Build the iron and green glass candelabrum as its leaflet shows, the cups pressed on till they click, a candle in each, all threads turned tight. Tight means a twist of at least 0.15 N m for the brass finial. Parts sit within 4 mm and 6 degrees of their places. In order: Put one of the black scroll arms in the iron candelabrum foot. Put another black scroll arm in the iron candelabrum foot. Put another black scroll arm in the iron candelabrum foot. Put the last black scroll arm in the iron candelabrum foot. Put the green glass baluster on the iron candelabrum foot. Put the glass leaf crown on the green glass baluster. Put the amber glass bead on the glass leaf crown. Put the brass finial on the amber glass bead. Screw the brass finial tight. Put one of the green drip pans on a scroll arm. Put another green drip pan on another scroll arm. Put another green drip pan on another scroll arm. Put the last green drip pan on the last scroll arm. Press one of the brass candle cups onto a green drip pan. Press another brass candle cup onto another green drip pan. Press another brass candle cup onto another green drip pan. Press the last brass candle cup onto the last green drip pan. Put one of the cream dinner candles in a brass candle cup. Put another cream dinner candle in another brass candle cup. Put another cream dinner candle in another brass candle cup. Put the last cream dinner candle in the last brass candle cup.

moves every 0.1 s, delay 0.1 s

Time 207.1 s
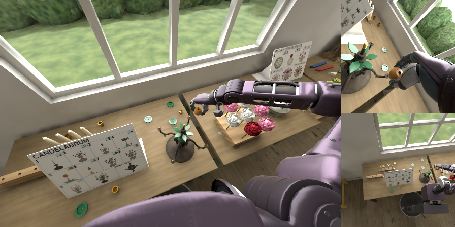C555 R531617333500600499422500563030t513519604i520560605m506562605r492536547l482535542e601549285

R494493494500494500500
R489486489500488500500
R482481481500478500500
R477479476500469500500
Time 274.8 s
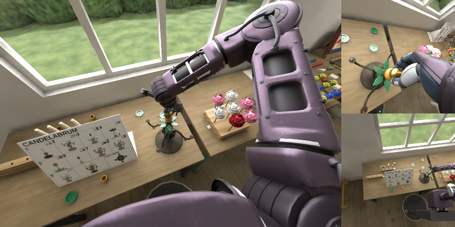C555 R496614326484596477556528578021t512523604i521556605m505556605r491536547l482535543e548529316

R500499498500529500500
R500499498500528500500e488494499
R500499498500528499500e487494499
R500499498500523499500e487492498
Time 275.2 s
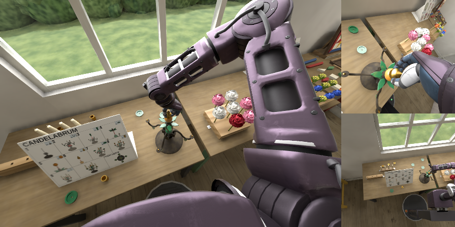C555 R496614326477596485581528551021t511523604i521556605m505556605r491536547l482535543e542527316

R500499498500513500500t508521493
hold
hold
R500499499500500500500t510521493
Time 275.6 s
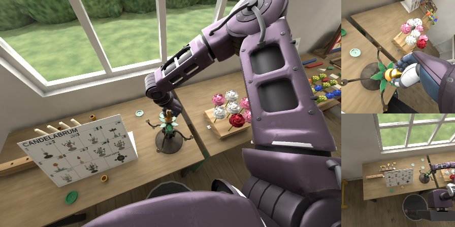C555 R496614326475596490588527538020t510523604i521555605m505556605r491536547l482535543e539525315

hold
hold
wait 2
R500499499500499500500t510519494
R501499500500496500500t505509498i499495499m500496499
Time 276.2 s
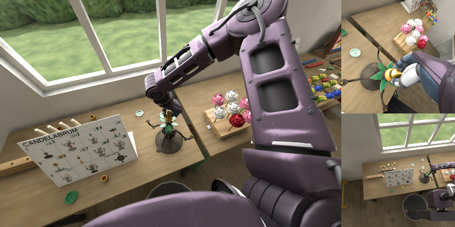C555 R496614326475596490588527538020t510523604i521555605m505556605r491536547l482535543e539525315

R501499500500493500500t500499500i500501500m500501500
R500499500500488500500t500498500i500503500m500503500
R499499501499472500500t500497500i500505500m500506500
R498499501499454500500t501496500i500506500r500499502l500500501e513496498
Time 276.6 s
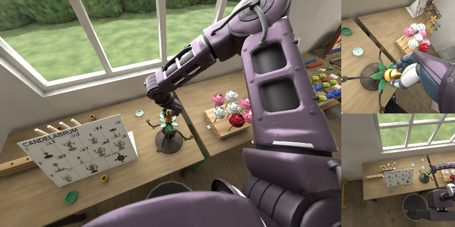C555 R497614326477596487583527549026t510519605i521557605m505557605r491536547l482535543e539525315

R498500500499442500500t502497500i499504500r500498505l500498504e524503499
R497500499500438500500r500500504l500499503e533512500
R497500499500438500500t501500500i499500500r500500502l501498504e541523501
R497499499500438500500r500500502l500500502
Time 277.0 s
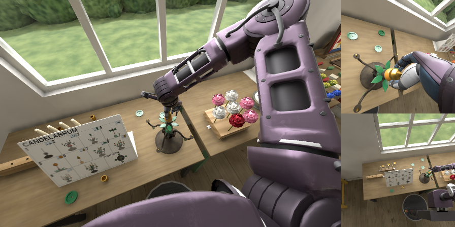C555 R496614326492596474527527592033t512516605i520562605m505561605r491535551l481534546e547526315

R497500499500439500500t500501500r500500503e536518496
R496500498500438500500r500500502l500500501
R496500497499438500500r500500502l501500501e524509495
R497499497499438500500e519508496
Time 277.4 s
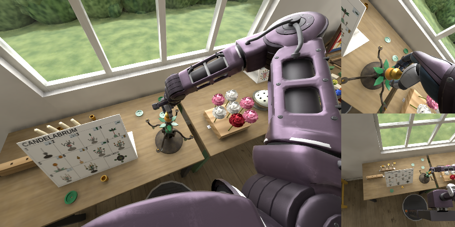C555 R496614326514596476451528583032t512517605i520562605m505561605r491535554l481534548e560532314

R498500497500438500500l500500501
R498500497500438501500l500500501
R499499497500438500500r500499501
R498499497500441500500
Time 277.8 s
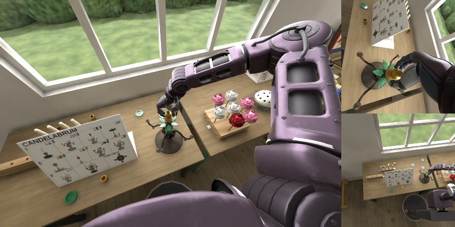C555 R496614326527596493406528521032t512517605i520562605m505561605r491534555l482533549e564535313

R499500497500460500500
R499500498500482501500
hold
Rl501499500
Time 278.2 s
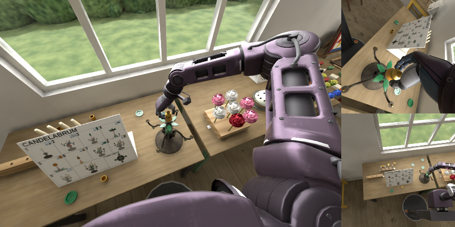C555 R496614326526596506406527478032t512517605i520562605m505561605r491534555l482533549e564540314

hold
R499500499500502499500t500506500i500495500m500496501
R499500499500507499500
R499499500500511500500i500494500m500495500
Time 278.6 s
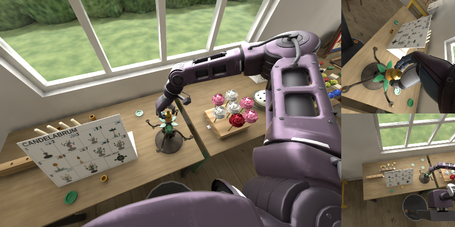C555 R496614326527596506406527480027t512520605i520559606m505560605r491533555l482533550e564540314

R499499500500513500500t500501500i500499500m500499500
R499500500500513500500t501510498i499495499m500495498r500500499e500493499
R500500500500513500500t503520494i498491497m500490496r500500497l500500498
R499499500501512500500t504525491i498488496m500487495
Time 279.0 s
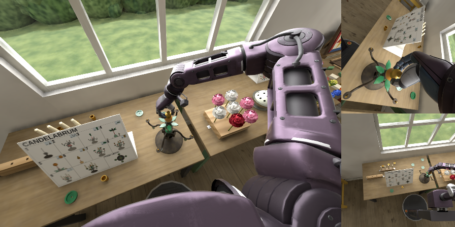C555 R496614326527596501404527495023t512522605i520557606m505559606r491533555l482533549e564539314

R499499500501513500500l501500498
R499499500501513500500r500500498l501501498
R499499500500513499500r500500498
R499499500500513499500t506523491r500500498l500500498
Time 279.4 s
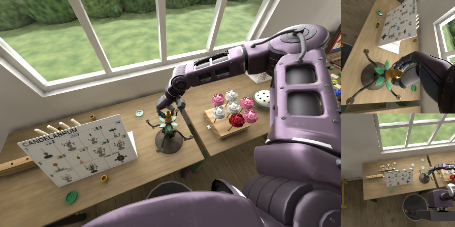C555 R496614326527596497404527509021t510524604i521556605m505558605r492533552l483533547e564537313

R499499501500513499500
R499499501500513500500t507523491m499487495r500500498l500500498
R499499501500513500500
R499499500500511499500e497495500
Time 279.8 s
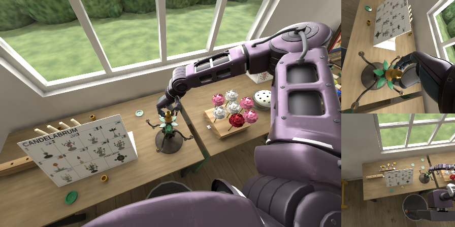C555 R496614326526596492408527527021t510524604i521556605m505557605r492533550l482533545e564536313

R499499500501508499500t508523491i497488496m500489496r500501498l500501499
R499499500501506499500
R499499500500505499500
R499499500500505499500
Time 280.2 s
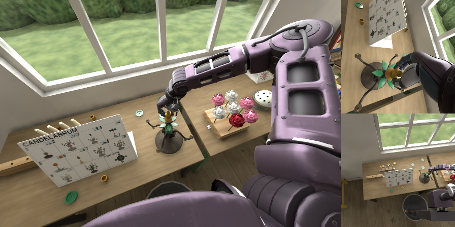C555 R496614326525596489411527536020t509524604i520556605m505557605r492534548l482534543e564535313

R499499499500504499500t510523491r500501499l500501499
R499499499501505500500
R499499499500505499500
R499499500500505499500t512523491r500501500
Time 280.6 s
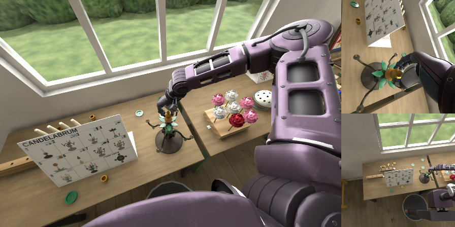C555 R496614326524596488413527541020t509524604i520556605m505557605r492535547l482535543e564535313

R499499500500505499500
R499499499500505500500
R499499499500505500500
R499499499500505499500t513524490
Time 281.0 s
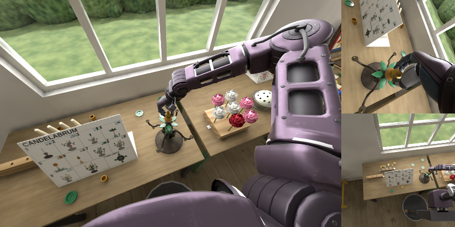C555 R496614326523596486415527546020t509524604i520556605m505557605r492536547l482535542e564535313

R499500499500499500500
hold
Rt514524490
hold
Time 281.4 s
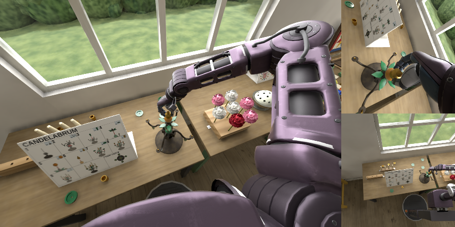C555 R496614326523596486415526545020t509524604i520556605m505557604r492536547l482535542e564535313

hold
Rt510516495i498492498m499493498
Rt503504500i500498500m500498500
Rt500499500i500502500m500502500
Rt500497500i500504500m500504500
Rt501493500i500507500m500507500r500500501l500500501
Rt503491500i499508500m500508500r500500503l500499503
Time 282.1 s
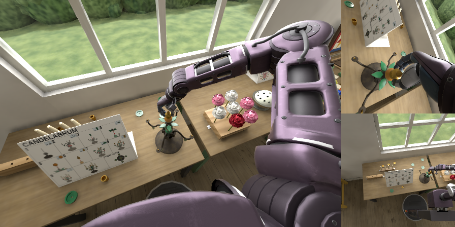C555 R496614326523596486415527545025t508521604i521558605m505559605r492536547l482535542e564535313

Rt503493500i499504500m500504500r500499503
R499499499t503497500r500498505l500499503
R499497499t502500500r500499504
R499490499r500499504l501498503
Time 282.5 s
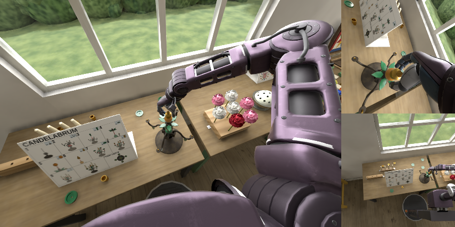C555 R496614326523596486415527546039t511513604i520565605m505565605r492534551l481534546e564535313

R499482498r500500502l501499503
R499474498r500500502
R499472498
R499477499l500500501
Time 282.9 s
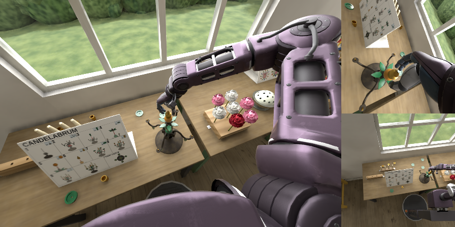C555 R496608326523596486415527546038t512514604i520564605m505565605r492534555l482533549e565532312

R499485499
R498492499
hold
R499499499
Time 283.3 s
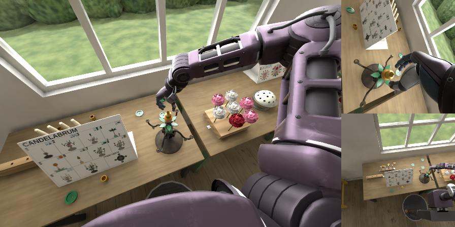C555 R496602326523596486415527546038t512514604i520564605m505565605r492534555l482533550e567529310

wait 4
R499500499
hold
hold
R502492502501504500500t500491500i500509500m500509500
R507487507501510501500t500483500i500517500m500517500e508491493
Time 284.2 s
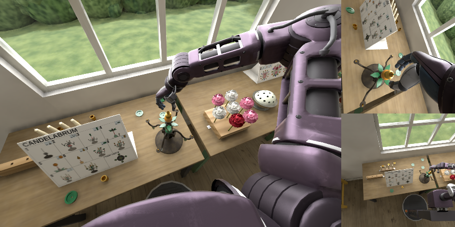C555 R496602326523596486415527546038t512514604i520564605m505565605r492534555l482533550e567529310

R515491516502520502500
R522503524503528503500t500491500
R525514527504532504500
R524520526505532504500e518521497
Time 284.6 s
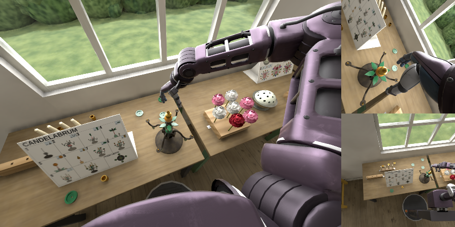C555 R501599332518597484427524564071t512498604i520581605m505581605r492534555l482533550e571527308

R520523521505528503500e512524500
R516522517504523501500e509521501
R511518512503516501500
R506514508502510500500
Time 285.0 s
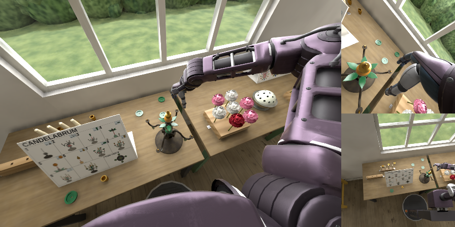C555 R509607341507598484455517588072t512497604i520581605m505582605r492534555l482533550e576535307

R502508503
R500504500
hold
hold
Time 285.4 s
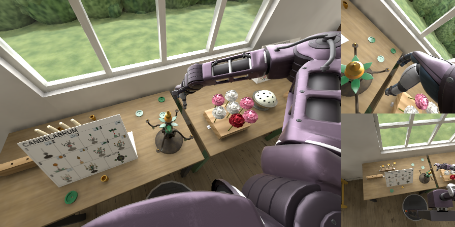C555 R511611343506599485463516592072t512497604i520581605m505582605r492534555l482533550e576538308

hold
B502501504
R499499499 B509506515
B518512531
B526518546
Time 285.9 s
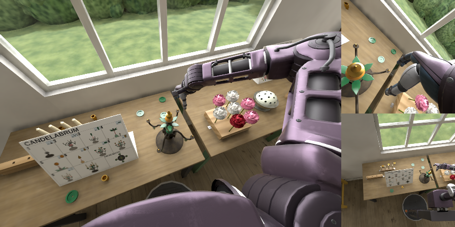C555 R510611343505599485463516592072t512497604i520581605m505582605r492534555l482533550e575538309

B532523558
B537527567
B540530572
B541530573
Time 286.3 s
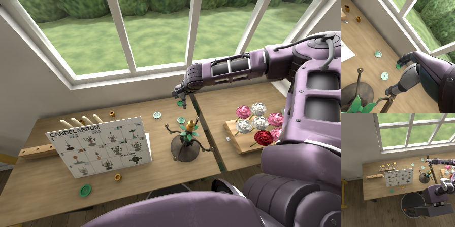C555 R510611343506599485463516592072t512497604i520581605m505582605r492534555l482533550e575538308

B538528569
B533524559
B526519547
B519513534
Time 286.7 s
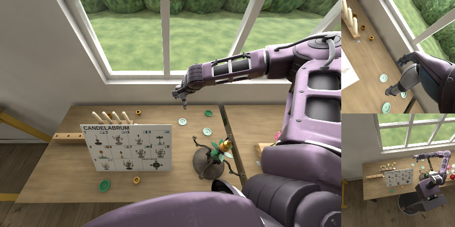C556 R511612343506599485463516591072t512497604i520581605m505582605r492534555l482533550e573538309

B510506518
hold
hold
hold
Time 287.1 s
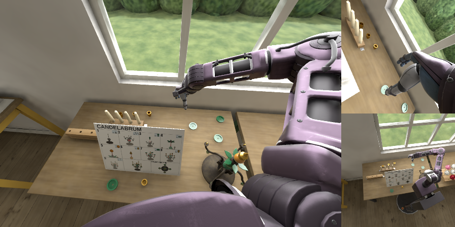C555 R511611342506599485463516592072t512497604i520581605m505582605r492534555l482533550e577538307

hold
hold
R503508501500503500500
R510518502501506500500
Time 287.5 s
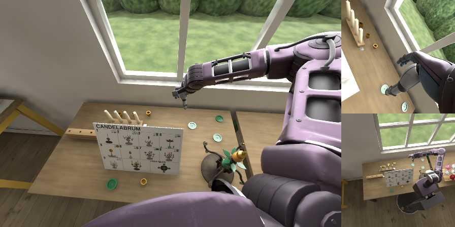C555 R511611343506599485463516592072t512497604i520581605m505582605r492534555l482533550e576538308

R518534504502513500500
R522547507504520501500
R524557508505528501500
R525561508506533500500e495543503
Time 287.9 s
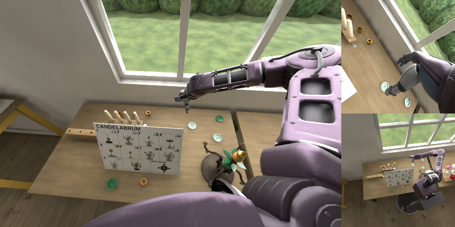C555 R516623345503599486478514597072t512497604i520581605m505582605r492534555l482533550e577546308

R525564508507536499500e489543504
R525563507507536499500e483545504
R524562507506534498500e480547502
R521556506506529498500e479543500
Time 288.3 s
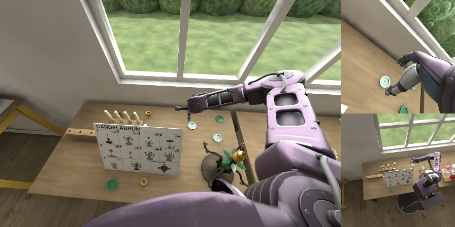C555 R526647349499600493522507597072t512497604i520581605m505582605r492534555l482533550e574562309

R517549505505523498500e479537499
R513540504503517498500
R509528503502511499500
R505519501501506499500
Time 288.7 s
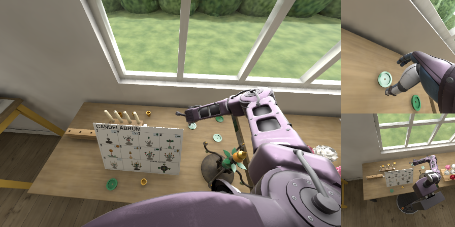C555 R533665351499600499551502586072t512497604i520581605m505582605r492534555l482533550e566577309

R502510500
R500503499501501500500
hold
hold
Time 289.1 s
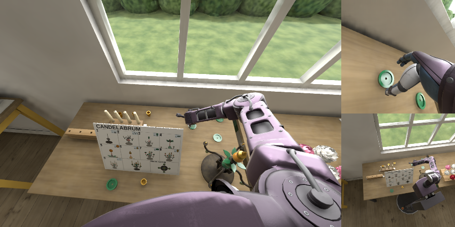C555 R535672352500600500557500582072t512497604i520581605m505582605r492534555l482533550e564581308

hold
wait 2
R500508500
R500517500
R500526500
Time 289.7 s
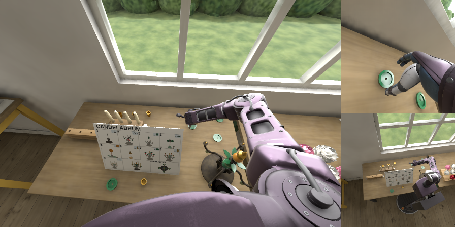C555 R535673352500600500557500582072t512497604i520581605m505582605r492534555l482533550e564581308

R500529500
R500525500e485516496
R499518499
R499509499
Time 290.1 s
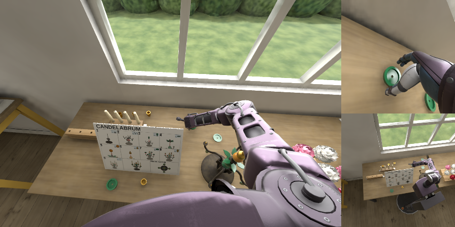C555 R536682352500600500557500582072t512497604i520581605m505582605r492534555l482533550e559589306

hold
hold
hold
Rt500513500i500487500m500487500
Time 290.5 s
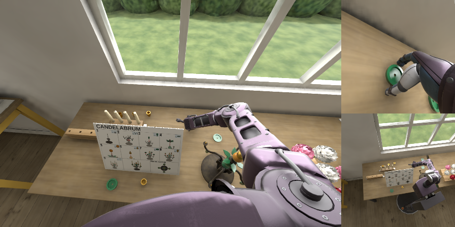C555 R536686352500600500557500582072t512497604i520581605m505582605r492534555l482533550e557590306

hold
Rt500502500i500499500m500499500
Rt500507500i500497500m500497500r500500499l500500499
Rt501514499i500494500m500494499r500500497l500500498
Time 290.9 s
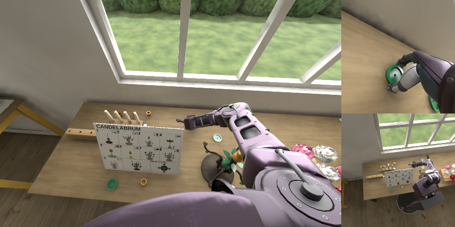C555 R536686352500600500557500582056t512505605i520573605m505574605r492534555l482533550e557590306

Rt501517498i500490499m500491499l501500498
Rl501501498
Rt501515498i499491499m500491499r500500498l501501498
Rr500500498l500500498
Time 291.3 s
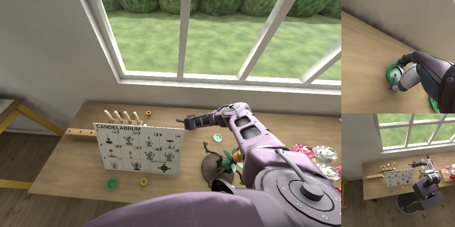C555 R536686352500600500557500582049t513509604i520570605m505571605r492534552l483534547e557590306

Ri499492500r500500498l500500498
Rm500492499r500500498l500500498
Rt500514499r500500498
Rr500500498l500501498
R500497499m500493499
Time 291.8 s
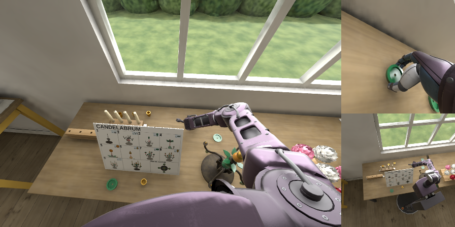C555 R536686352500600500557500582049t513509604i520570605m505571605r492534549l482534544e557590306

R500489499r499501499
R500477500i499493499l500501499
R500460500
R500446501500499500500t501515498r500501499e525463509
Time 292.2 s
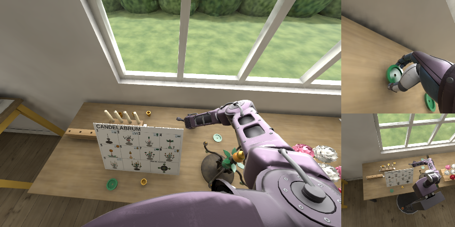C555 R536680352500600500557500582049t512509605i520570605m505571605r491534548l482535543e559588306

R502436500500496500500e530455507
R503433499499491500500
R504437496499479500500
R504446493499468499500
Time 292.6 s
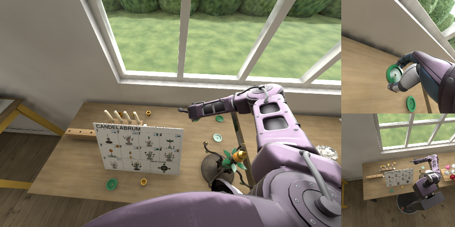C555 R537656352500600500551500586049t512509604i520570605m505571605r492535547l482535543e571572308

R504455489499461500500t501513499i499494500r500501499
R503460487499459500500m500494499
R503466484500459500500e540482467
R503469482500459500500e536485466
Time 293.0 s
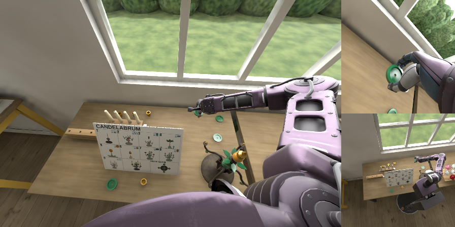C555 R538639349500600500503500600049t512509604i520570605m505571605r492536547l482535542e586559301

R503474479499459500500e532488466
R503477477499459500500e527489468
R502480476499459501500e522493471
R502481475499459501500t501514499i500493500m500493499e518493475
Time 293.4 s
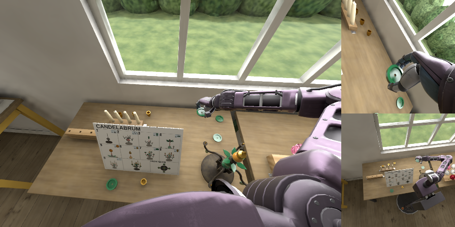C555 R540630341501600500451501587049t512509604i520570605m505571605r492536547l482535542e598554289

R502484474499459501500
R501486472500460501500
R500488471500459501500
R500490469499459501500t501515498
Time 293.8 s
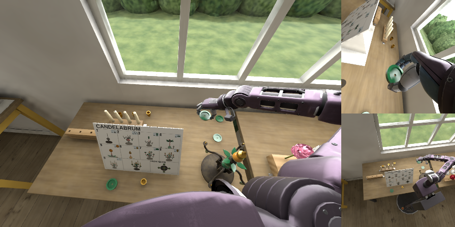C555 R541624332501600500417501556049t512509605i520570606m505571605r492536547l482535542e604551280

R500492467499459501500
R500495464499459501500i499493499
R500499463499461500500
R500502464499464500500
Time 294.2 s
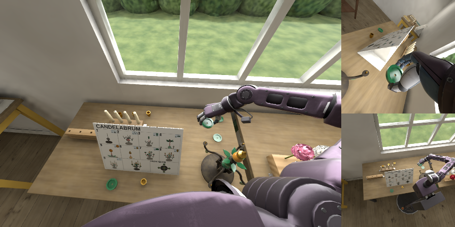C555 R541621318500600501400500499049t512509604i520570605m505571605r492536547l482535542e605552277

R500507467498469500500t501514499
R500511473499475500500
R500513480499481500500t501512499i499494500m500494499
R500512487499487500500
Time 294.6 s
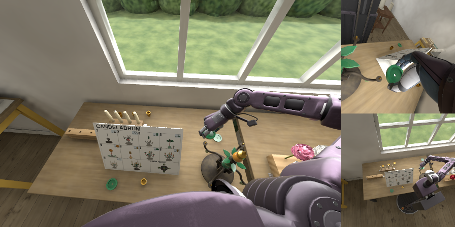C555 R541624307500600500408500461049t512509605i520570605m505571605r492536547l482535542e605553277

R499508493t501513499
Rt501514499i499493500m500493499
Rt501515499
hold
